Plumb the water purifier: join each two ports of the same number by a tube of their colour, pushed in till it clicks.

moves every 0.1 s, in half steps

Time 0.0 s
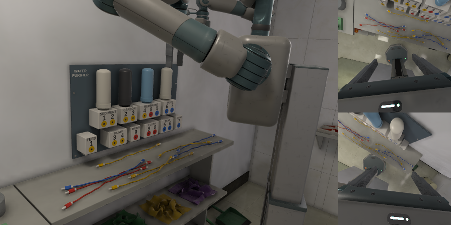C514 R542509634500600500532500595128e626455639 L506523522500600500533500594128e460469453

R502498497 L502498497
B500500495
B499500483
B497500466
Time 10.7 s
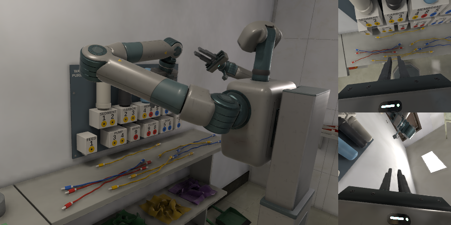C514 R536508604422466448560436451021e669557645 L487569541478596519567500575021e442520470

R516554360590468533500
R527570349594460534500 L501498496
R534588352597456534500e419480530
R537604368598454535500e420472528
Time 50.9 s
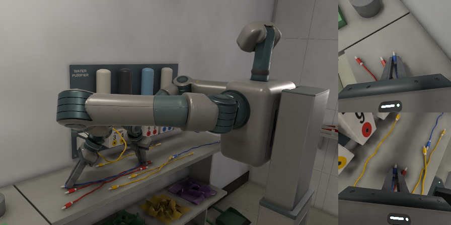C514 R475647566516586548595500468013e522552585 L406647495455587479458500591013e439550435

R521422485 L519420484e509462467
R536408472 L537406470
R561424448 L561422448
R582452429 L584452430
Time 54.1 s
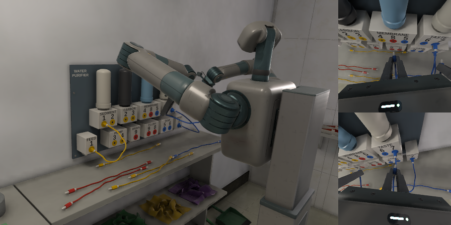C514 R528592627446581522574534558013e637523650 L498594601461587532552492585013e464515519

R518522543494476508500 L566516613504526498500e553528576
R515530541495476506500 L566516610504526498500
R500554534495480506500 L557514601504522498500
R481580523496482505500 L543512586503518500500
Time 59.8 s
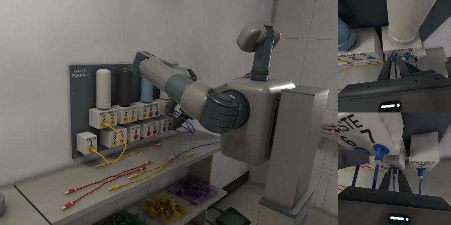C514 R511625638435575511559541570023e631546655 L505598631465584543566490574023e477523536

R516476495 L508484489
R527454500 L509470484
R542428504e553456489 L511464481
R551406508 L511462481
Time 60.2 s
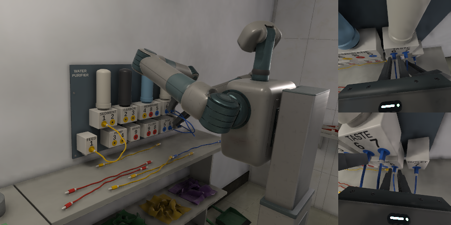C514 R516617639435575511559541570020e637542654 L506593629465584542566490574020e477521536

R556390509 L510466480
R554386507500504497500 L503472475503496500500
R536394502501516496500 L484490458505488496500
R516410492502528494500e490450493 L459510440509478494500
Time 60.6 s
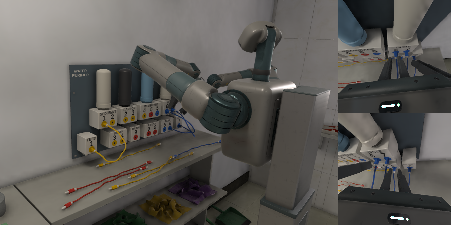C514 R525598640436576515563540567020e649534650 L506589624464583543563487577020e475518533

R491434481504536491500e440440501 L440532426512470494500
R473456475504540491500e406438503 L431542422515464493500
R466470472506544492500e384436502 L430546424515464493500
R469478472504544491500e372442495 L431548425515464493500
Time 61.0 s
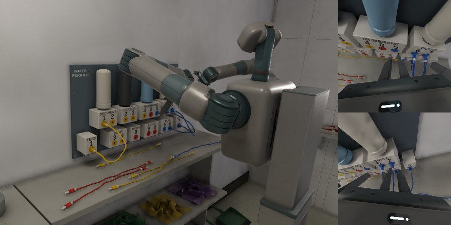C514 R521590636446578531580535550020e635523650 L494597611459581542545478587020e466521524

R470480470504544491500e368440487 L436548425514464495500
R470482470503544490500e365446481 L437546427515464496500
R468486469502544491500e366452473 L439544428515464496500
R469490468502544491500 L437544427516464499500
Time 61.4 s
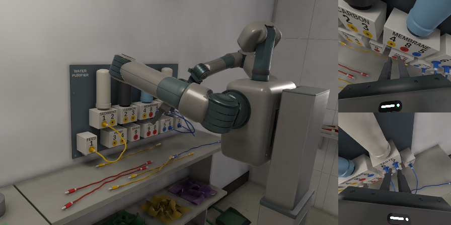C514 R515587632462581545592529526020e613513647 L482606598452578540524468592020e457527516

R470498466502544491500 L439544428516464499500
R472502467502544491500 L439542431516464499479
R475508467500542490500 L441540432516464499500
R476512465500542490500 L442540433516462502500
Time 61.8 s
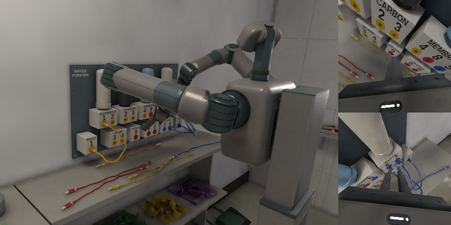C514 R511588627477582552597524504020e591508640 L473612588445575536506460592000e451535509

R479520467497542490500 L444540434515462503500e479540472
R482528467497544490500 L445538437515464503500
R485538469496544492500e410518461 L446538438515464503500
R488546469496544492500 L445536440515464506500
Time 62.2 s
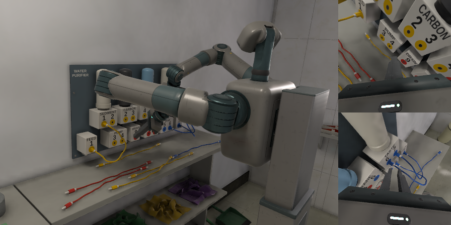C514 R507594621499584554595517474020e574509633 L461621575435570529484450585000e447542503

R491556471496542492500 L447536441515464506500
R496564472496542492500 L448534442515464506500
R499578474495542494500 L451534445514462508500e492536487
R502588477495544494500 L450532446514462508500e500518497
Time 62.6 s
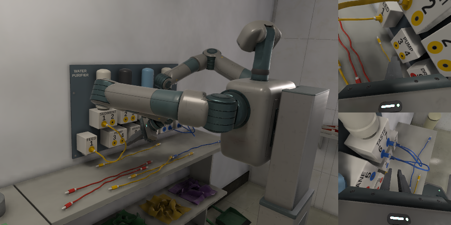C514 R506604616516585550587512452020e561517628 L453627566428566521470443576000e445550499

R508600479494544495500 L449532451513464509500e500514500
R511610478494542495500 L447534454513464509500
R511610481492538497500 L438542457511468508500
R509604484492532497500 L427554464510472507500
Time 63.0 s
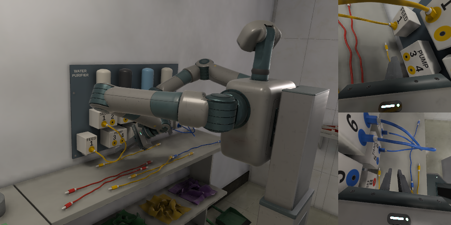C514 R507626613532586539570506429020e552531626 L441635557421560508457435562000e444554497

R505578489496520499500 L423560476505482506500
R504550495 L430558491
R504528498 L444548499
R504516498500500500500 L461534499
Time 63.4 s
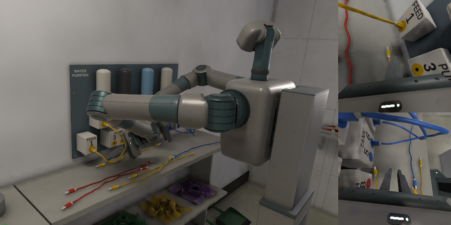C514 R507635612535586536565505424020e550540626 L429645555419558504454433558000e443560493

R503510500 L490518490
L518508476
R503504500 L544502460
R503504500 L557498450
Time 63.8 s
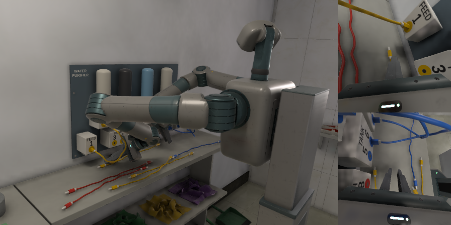C514 R507637612535586536565505424020e550541626 L432647550419558504455433559000e442562491

R503506500 L561498448
R501504498 L555498451
R501504498 L546498462e502508504
L533496472498498499500e500504503
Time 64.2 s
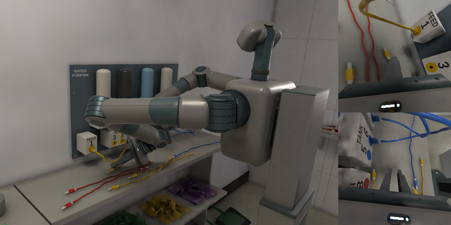C514 R507638612535586536565505424020e550542626 L441647542419558505455433558000e442565489

R503504500 L517482483497498498500e497484500
R503506500 L506466492493498492500e494472491
R503508500 L498464493486494485500e492460487
L497472490481492476500
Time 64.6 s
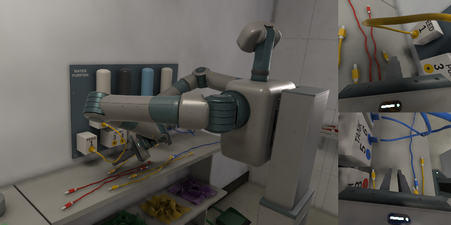C514 R507639612535586536565505424020e549543626 L442642540423563499450439561000e441561488

R503504500 L498482489478490469500
L499488487478490466521
R503502500 L501494486478488466500
L501496486479488465500
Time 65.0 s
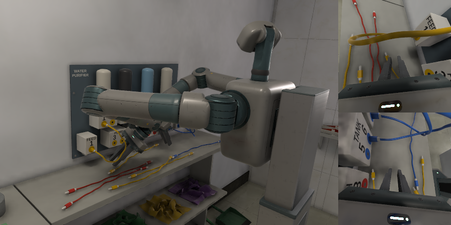C514 R507640612535586536565505424020e549543626 L442641538438577485435460564021e440555485

R501500498 L504498488480488466500
R500500500 L504496488483488465500
L504498491485488469500
R503500500 L503496490487490473500
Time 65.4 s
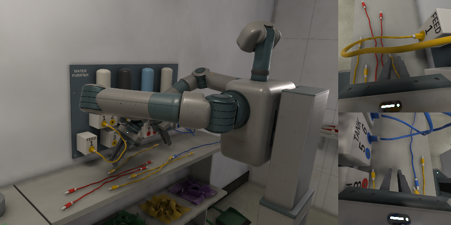C514 R507640612535586536565505424020e549543626 L442640536456586473424481562021e439553482

L505498494491492481500
L504498495495494486500
hold
hold
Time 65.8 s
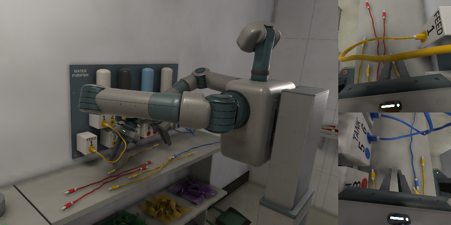C514 R507640612535586536565505424020e549543626 L442640535464588469421489560021e439552481

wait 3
R503498502
L503498502
R504498501
hold
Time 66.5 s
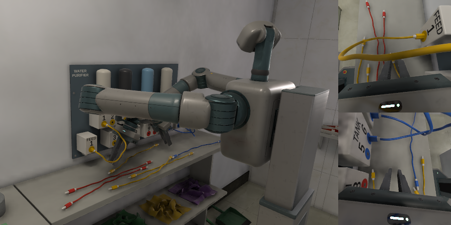C514 R508640612535586536565505424020e549543626 L442640536464588469421489560021e439553481

L503496500
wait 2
R500498500504498501479
R497498500507494500500 L503496500
R490498500514488501500 L503492500500498500500
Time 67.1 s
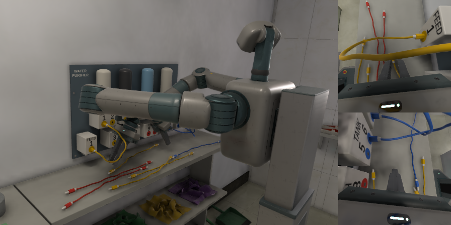C514 R507640612535586538566507425000e549543625 L442640536464588469421489560021e439552481

R486498499520482503500 L502488497500496500500
R480498497526476505500 L502486497502494501500
R476496495531474505500e457488451 L502486497502494501500
R474496495532474506500 L504486498502494501500
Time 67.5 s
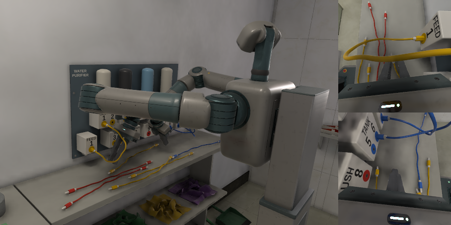C514 R504640612527580554575518436000e543542619 L442638535465588468419488558021e439552481

R471494496533474509500 L502484497502494501500
R471494496532474511500 L504482495502494501500
R471494496531474512500 L504482498502494501500
R470496493531476515500 L504482498502494501500
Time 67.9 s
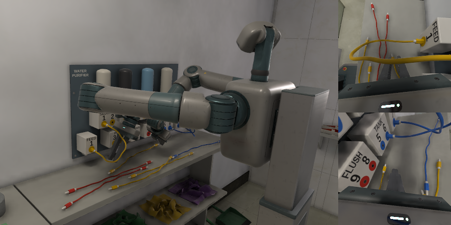C514 R498639611512568572582534454000e536541610 L442636535466588468417487554021e439550480

R470494493531476515500 L504484498503492502500
R469496492531476518500 L502484497504492501500
R468494494530476520500 L504484498503494500500
R466496495528476523500 L504484498502494501500
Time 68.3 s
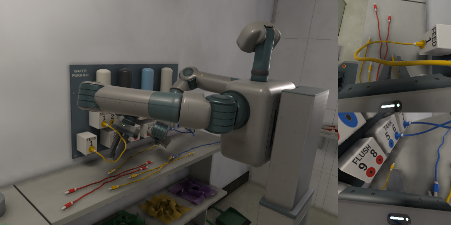C514 R492639610494553585583550474000e530543602 L442633534467589468415486550021e439549479

R464498498527478525500e482538474 L504486498502494501500
R461506513524480525500e494554495 L504492498502494501500
R460516530519482524500e501556508 L504498498502494501500
R467526552513488517500 L504510498
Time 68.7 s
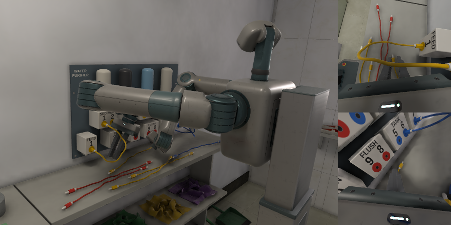C514 R485640611477538589577564493000e528550599 L443632534467589468413485547021e438548478

R474530563 L503518500
R483528557 L503520500
R491520543e517526527 L503514500
R509512514 L503508500
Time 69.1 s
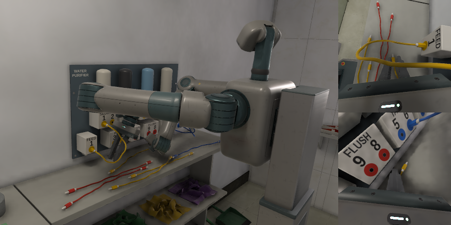C514 R480645621473535590574567497000e530555602 L443635534467589468413485546021e438550479

R529504487 L503506500
R549500464 L503504500
R558498448 L503504500
R563498445 L503504500
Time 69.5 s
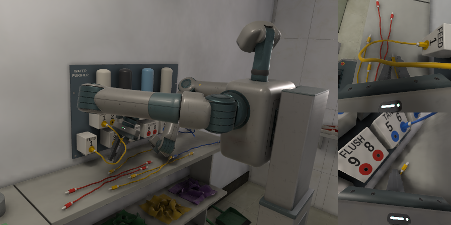C514 R486646618473535590574567496000e531557604 L443636534467589468413485546021e438551479

R561498448 L503504500
R550498459 L503504500
R537496470 L503504500
R521484485498502496500 L503504500
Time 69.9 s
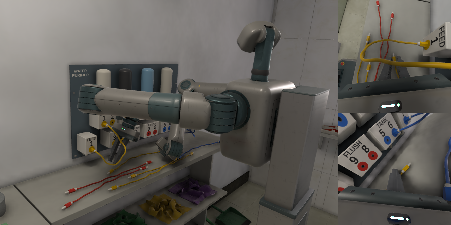C514 R495646609472535590574567497000e530559602 L443638534467589468413485546021e438552479

R511470495495504494500 L503506500
R508466506488510486500 L503506500
R511474508480514480500
R514484508475518477500 L502502501
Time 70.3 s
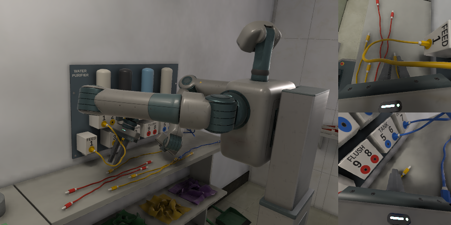C514 R497641609480543588579561489000e532552605 L443639534467589468413485546021e439553479

R514490508472520477521
R514496505469520478500 L503500500
R513498502468520479500 L503500500
R513498502467520484500
